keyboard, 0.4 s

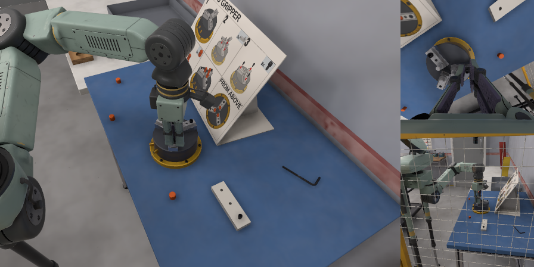R -42 498 423, 0 100 0, -11 0 -99, 10. Camera 601, 3 75 66, 100 -4 0

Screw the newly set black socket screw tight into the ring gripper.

> a4 s4 e51 x3
